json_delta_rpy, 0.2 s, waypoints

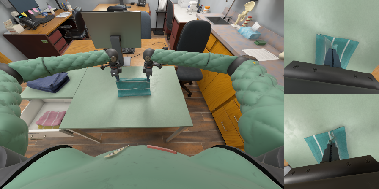R 701 -49 941, -5 -1 -100, -100 -2 5, 3. L 696 200 941, -5 0 -100, 100 2 -5, 3. Base. Head 0 54. Camera 138 1 1513, 57 0 -82, 0 -100 0

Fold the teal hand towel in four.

{"right": {"position": {"x": 25.1, "y": 1.7, "z": -18.8}, "rotation": {"roll": 0.2, "pitch": -2.7, "yaw": 0.0}, "grip": 0.04}, "left": {"position": {"x": 23.7, "y": 2.0, "z": -19.5}, "rotation": {"roll": -0.1, "pitch": -2.5, "yaw": 0.0}}}
